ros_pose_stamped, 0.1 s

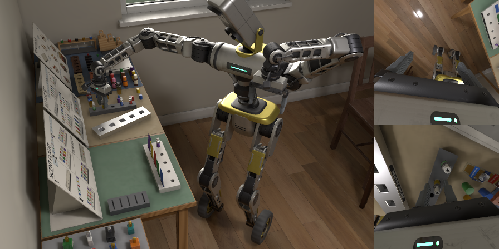R 288 -663 850, 0 0 -100, -12 -99 0, 32. L 338 222 1190, 0 0 -100, 0 -100 0, 110. Base. Camera 1532 627 2015, -68 -43 -60, -53 85 0
right_pose: {position: {x: 0.2876, y: -0.6630, z: 0.8500}, orientation: {x: 0.998, y: -0.059, z: -0.002, w: 0.000}}
right_gripper: {position: 0.0315}
left_pose: {position: {x: 0.3375, y: 0.2216, z: 1.1904}, orientation: {x: 1.000, y: 0.001, z: 0.000, w: 0.000}}
left_gripper: {position: 0.1100}
base: {forward: 0.0000, left: 0.0000, turn_left: 0.000}

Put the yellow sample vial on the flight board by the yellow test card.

right_pose: {position: {x: 0.2876, y: -0.6629, z: 0.8499}, orientation: {x: 0.998, y: -0.059, z: -0.001, w: 0.000}}
